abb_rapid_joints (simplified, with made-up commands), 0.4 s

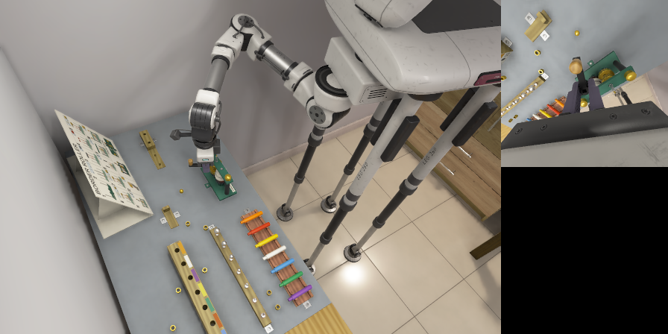R joints 63 102 -89 126 -77 84 73, 622 9 149, -3 1 -100, -18 -98 0, 15. Torso joints 574. Base. Camera 761 652 1056, -25 -54 -81, -95 29 10
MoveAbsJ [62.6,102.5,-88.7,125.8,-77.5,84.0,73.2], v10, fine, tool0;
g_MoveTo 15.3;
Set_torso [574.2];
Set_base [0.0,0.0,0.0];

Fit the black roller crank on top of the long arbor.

MoveAbsJ [69.5,102.4,-83.4,130.7,-74.3,88.1,55.5], v150, fine, tool0;
g_MoveTo 0.0;
